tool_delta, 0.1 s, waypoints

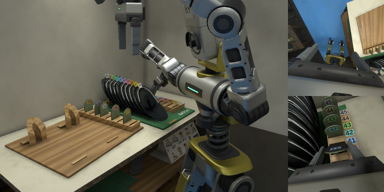R 75 498 1663, -50 76 41, 63 0 78, 72. L -44 96 736, 0 100 0, -36 0 93, 110. Base. Camera 628, 0 31 95, 100 -1 0

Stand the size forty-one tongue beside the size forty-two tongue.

R502500502500493500490 L501500500 B500500500
